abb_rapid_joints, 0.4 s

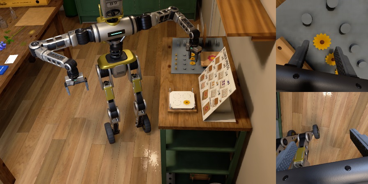R joints 92 89 -99 131 -95 85 -137, 299 -340 124, 0 0 -100, 0 -100 0, 110. L joints 107 121 -117 112 77 -81 -75, 203 532 59, 0 0 -100, -94 -35 0, 52. Torso joints 460. Base. Camera 1692 -298 1253, -72 18 -67, 31 95 -8
T_ROB_R: MoveAbsJ [92.0,89.0,-99.0,131.4,-94.6,84.7,-137.3], vmax, fine, tool0;
T_ROB_R: g_MoveTo 110.0;
T_ROB_L: MoveAbsJ [106.7,120.8,-117.5,112.5,77.2,-81.2,-75.1], vmax, fine, tool0;
T_ROB_L: g_MoveTo 52.3;
Set_torso [459.5];
Set_base [0.0,0.0,0.0];

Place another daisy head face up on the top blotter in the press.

T_ROB_L: MoveAbsJ [106.1,119.5,-122.4,110.6,76.0,-75.8,-74.6], vmax, fine, tool0;
